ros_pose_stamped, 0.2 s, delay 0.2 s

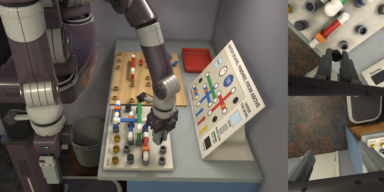R 94 -382 247, 0 0 -100, 0 100 0, 94. L 371 -175 107, -1 2 -100, 78 62 0, 20. Base. Camera 278 -832 828, 4 77 -63, 100 -2 4
right_pose: {position: {x: 0.0939, y: -0.3817, z: 0.2468}, orientation: {x: 0.000, y: -1.000, z: 0.000, w: 0.001}}
right_gripper: {position: 0.0940}
left_pose: {position: {x: 0.3707, y: -0.1753, z: 0.1071}, orientation: {x: -0.434, y: -0.901, z: -0.007, w: 0.009}}
left_gripper: {position: 0.0205}
base: {forward: 0.0000, left: 0.0000, turn_left: 0.000}

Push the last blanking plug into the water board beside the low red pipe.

right_pose: {position: {x: 0.0943, y: -0.3817, z: 0.2466}, orientation: {x: 0.000, y: -1.000, z: 0.000, w: 0.001}}
left_pose: {position: {x: 0.3827, y: -0.2102, z: 0.0736}, orientation: {x: -0.428, y: -0.904, z: -0.005, w: 0.004}}
left_gripper: {position: 0.0014}
base: {forward: 0.0001, left: 0.0000, turn_left: 0.000}
